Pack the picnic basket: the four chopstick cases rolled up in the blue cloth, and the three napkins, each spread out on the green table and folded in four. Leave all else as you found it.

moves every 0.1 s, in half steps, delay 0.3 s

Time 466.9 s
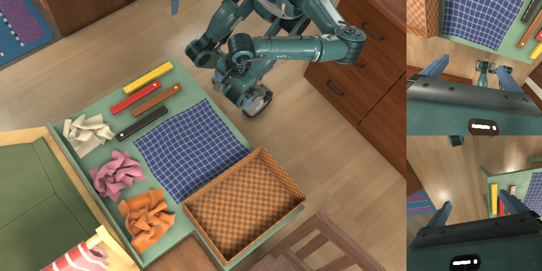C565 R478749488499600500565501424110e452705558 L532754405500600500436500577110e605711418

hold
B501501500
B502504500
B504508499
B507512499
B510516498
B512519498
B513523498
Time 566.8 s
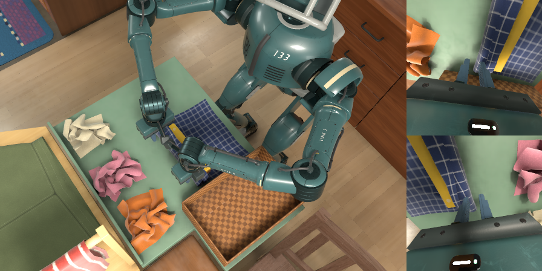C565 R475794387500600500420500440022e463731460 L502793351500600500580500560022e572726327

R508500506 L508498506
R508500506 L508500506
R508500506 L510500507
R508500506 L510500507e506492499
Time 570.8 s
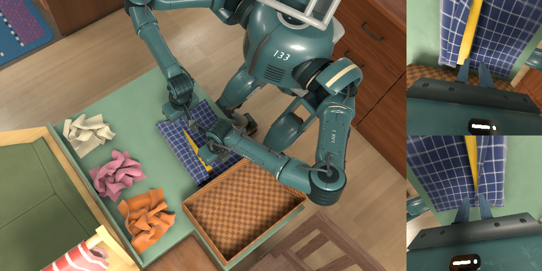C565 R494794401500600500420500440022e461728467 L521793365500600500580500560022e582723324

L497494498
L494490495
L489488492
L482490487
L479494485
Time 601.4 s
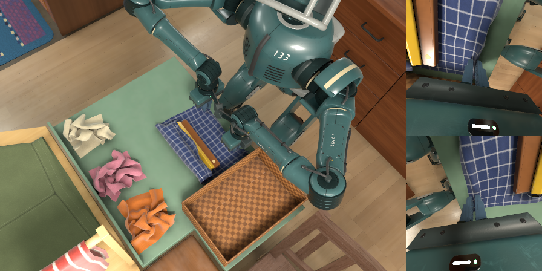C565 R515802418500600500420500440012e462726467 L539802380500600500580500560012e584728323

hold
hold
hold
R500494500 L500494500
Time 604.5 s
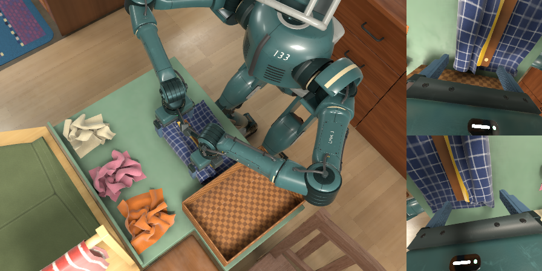C565 R489793396500600500420500440110e462725465 L516792361500600500580500560110e580725324

R502512501 L502510501
R500512500 L500510500
R500512500 L500512500e496498502
R500512500 L500512500
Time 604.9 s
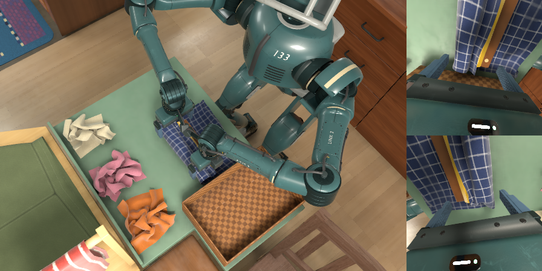C565 R489794396500600500420500440110e462725465 L516794361500600500580500560110e580726324

R500510500 L500510500
R500510500 L500512500
R500512500 L500512500
R500512500 L500510500
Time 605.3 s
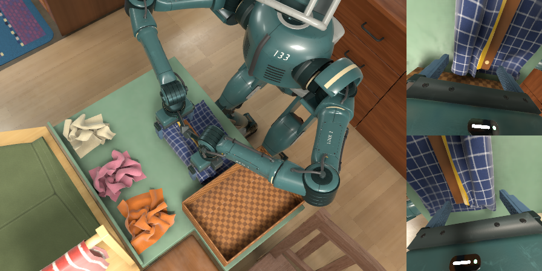C565 R489797396500600500420500440110e462727465 L516796361500600500580500560110e579726325

R500512500 L500510500
R500512500 L500512500
R500510500 L500512500
R501508498 L500508500
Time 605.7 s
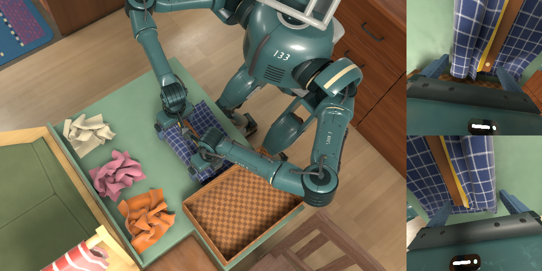C565 R489799396500600500420500440110e462728464 L516799361500600500580500560110e579727324

R501508498 L498506499
hold
L499502502
hold
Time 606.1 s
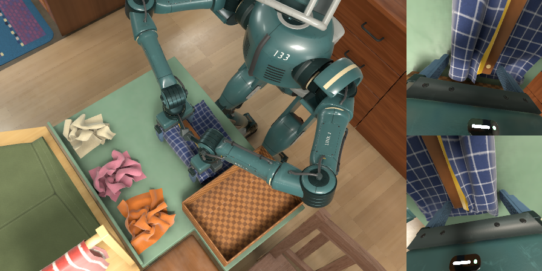C565 R489801396500600500420500440110e462729464 L516801361500600500580500560110e579728324

hold
hold
hold
R500500500500500500497 L501500498500500500497
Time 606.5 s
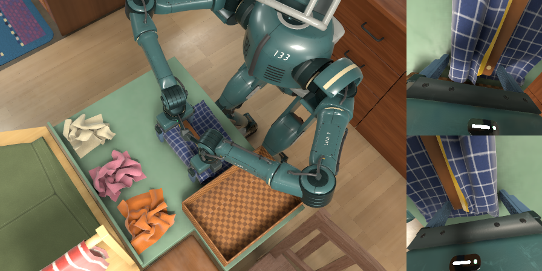C565 R489802396500600500420500440110e462730464 L515802361500600500580500560110e578729324

hold
R500500500500500500497 L500500500500500500497
hold
R499500502500500500497 L500500500500500500497
hold
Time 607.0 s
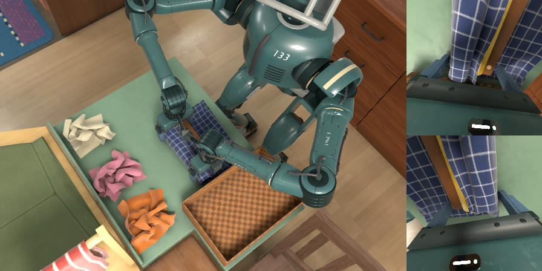C565 R489802396500600500420500440103e462730464 L516802361500600500580500560104e578729324

R500500500500500500497 L500500500500500500497
hold
R500500500500500500497 L500500500500500500497
hold
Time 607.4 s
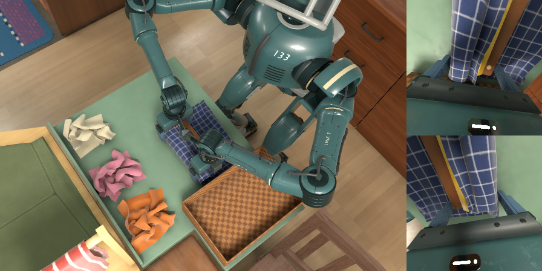C565 R489802396500600500420500440097e462730464 L516802361500600500580500560098e578729324

R500500500500500500497 L500500500500500500497
hold
R500500500500500500497 L500500500500500500497
hold
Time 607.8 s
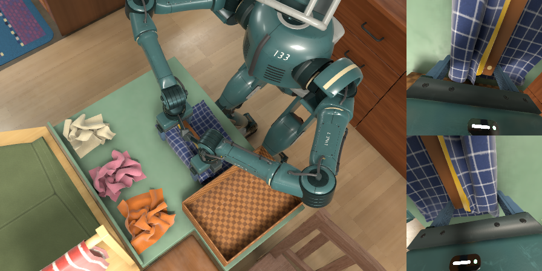C565 R489802396500600500420500440092e462730464 L516802361500600500580500560092e578729324

R500500500500500500497 L500500500500500500497
hold
hold
R500500500500500500497 L500500500500500500497
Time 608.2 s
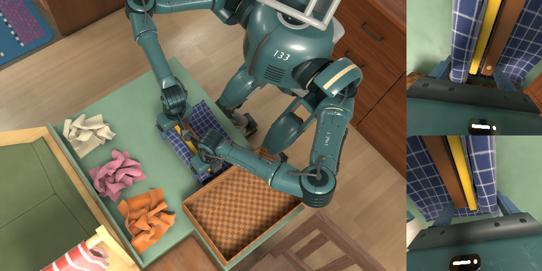C565 R489802396500600500420500440086e462730464 L516802361500600500580500560086e578729324

hold
R500500500500500500497 L500500500500500500497
hold
R500500500500500500497 L500500500500500500497
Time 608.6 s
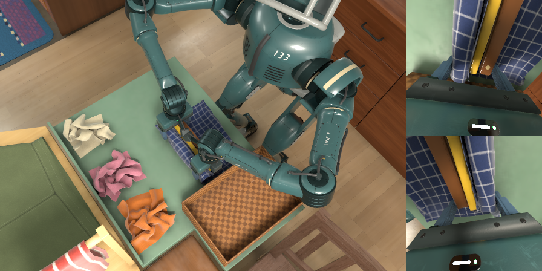C565 R489802396500600500420500440083e462730464 L516802361500600500580500560083e578729324

hold
R500500500500500500497 L500500500500500500497
hold
R500500500500500500497 L500500500500500500497
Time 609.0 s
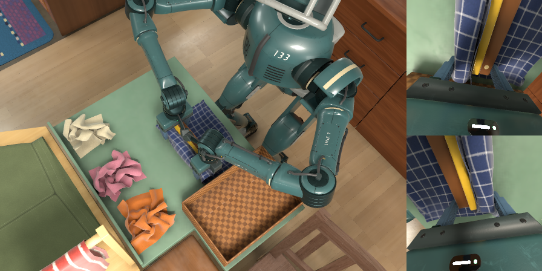C565 R489802396500600500420500440077e462730464 L516802361500600500580500560077e578729324

hold
R500500500500500500497 L500500500500500500497
hold
hold
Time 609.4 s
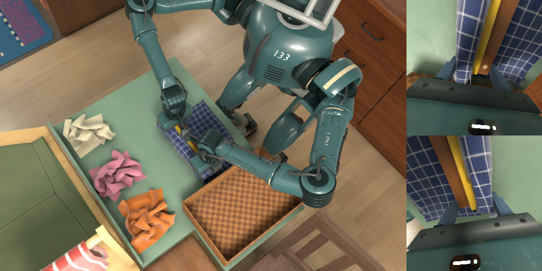C565 R489802396500600500420500440072e462730464 L516802361500600500580500560072e578729324

hold
hold
hold
hold
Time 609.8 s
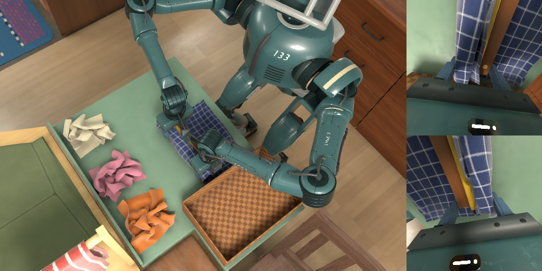C565 R489802396500600500420500440071e462730464 L516802361500600500580500560071e578729324

hold
hold
hold
hold
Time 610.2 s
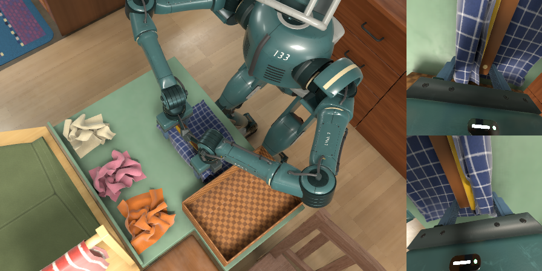C565 R489802396500600500420500440071e462730464 L516802361500600500580500560071e578729324

hold
hold
hold
hold
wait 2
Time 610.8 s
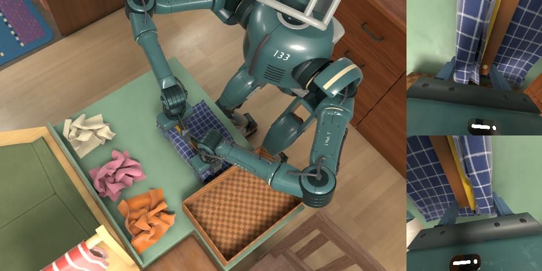C565 R489802396500600500420500440071e462730464 L516802361500600500580500560071e578729324

hold
hold
hold
hold
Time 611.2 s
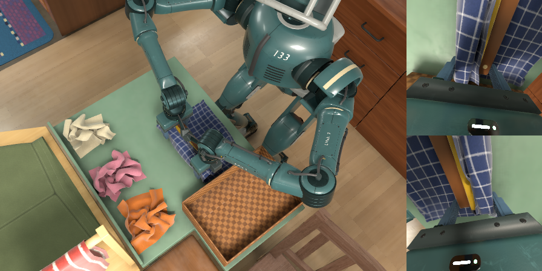C565 R489802396500600500420500440071e462730464 L516802361500600500580500560071e578729324

hold
hold
hold
hold
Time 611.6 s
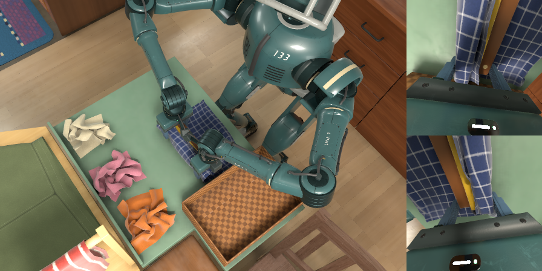C565 R489802396500600500420500440071e462730464 L516802361500600500580500560071e578729324

hold
hold
hold
hold
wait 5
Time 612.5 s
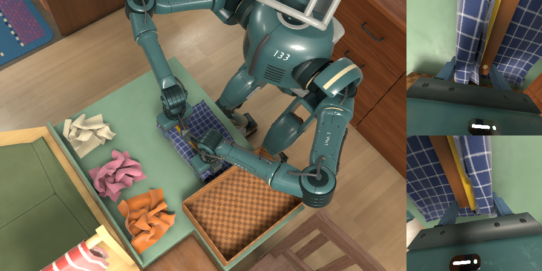C565 R489802396500600500420500440071e462730464 L516802361500600500580500560071e578729324

hold
hold
hold
hold
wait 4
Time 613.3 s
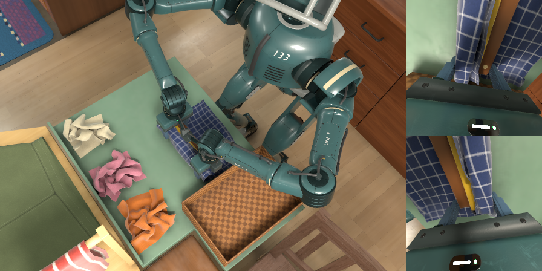C565 R489802396500600500420500440071e462730464 L516802361500600500580500560071e578729324

hold
hold
hold
hold
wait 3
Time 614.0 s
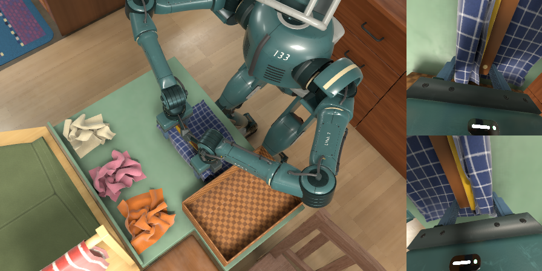C565 R489802396500600500420500440071e462730464 L516802361500600500580500560071e578729324

hold
hold
hold
hold
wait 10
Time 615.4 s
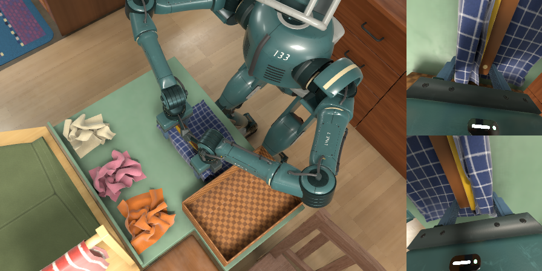C565 R489802396500600500420500440071e462730464 L516802361500600500580500560071e578729324

hold
hold
hold
hold
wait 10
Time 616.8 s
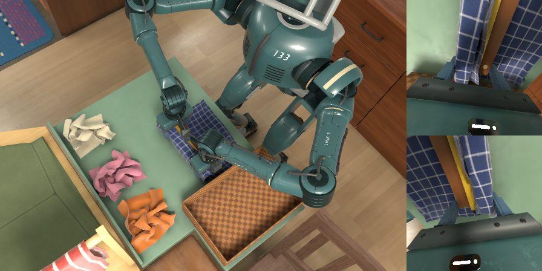C565 R489802396500600500420500440071e462730464 L516802361500600500580500560071e578729324

hold
hold
hold
hold
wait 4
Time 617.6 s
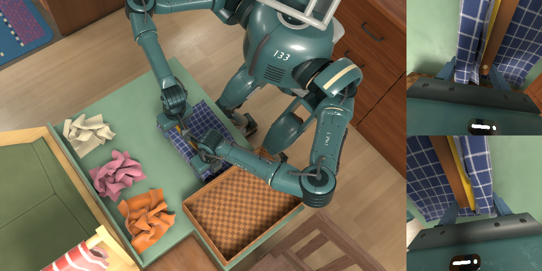C565 R489802396500600500420500440071e462730464 L516802361500600500580500560071e578729324

hold
hold
hold
hold
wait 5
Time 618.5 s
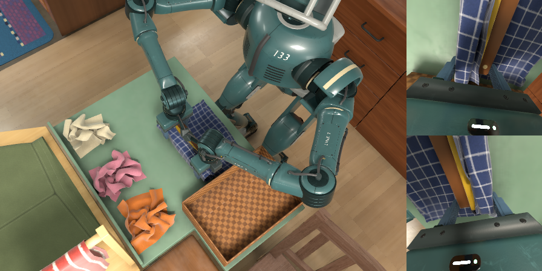C565 R489802396500600500420500440071e462730464 L516802361500600500580500560071e578729324

hold
hold
R500500500500500500508 L500500500500500500508
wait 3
R500500500500500500503 L500500500500500500503
hold
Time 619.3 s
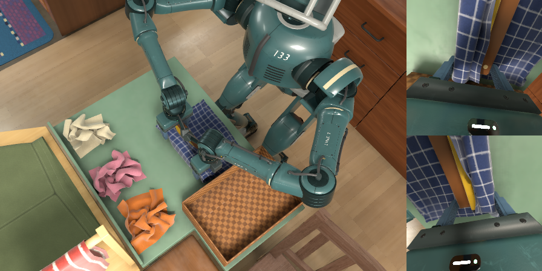C565 R489802396500600500420500439079e462730464 L516802361500600500580500560079e578729324

hold
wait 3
R500496500 L500496500
R500490500 L500490500
R500480500 L500482500
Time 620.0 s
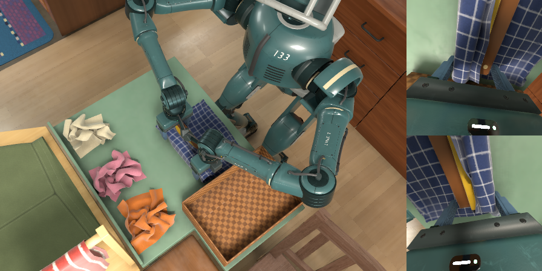C565 R489802396500600500420500439082e462730464 L516802361500600500580500560082e578729324

R500474500 L500474500
R500466500 L500466500
R500462500499500502500 L500464500
R500462500496500505500e504470505 L502462501498500503500
